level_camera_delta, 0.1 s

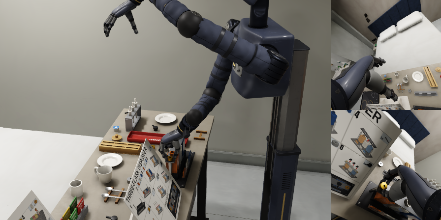R 0 1042 1624, 0 100 -1, -98 0 19, 16, tips 9 31 123, 24 62 124, 6 62 124, -10 40 61, -21 40 55. L -189 507 1742, 0 100 0, 99 0 13, 96, tips 15 12 123, 21 -106 124, 4 -106 125, -13 -107 122, -28 -104 102. Base. Camera 1183, -1 45 89, 100 2 0

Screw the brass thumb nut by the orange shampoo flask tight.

R499499499501523501504t505497500i500503500m500502500r500500501l500500501 L500500500 B500500500
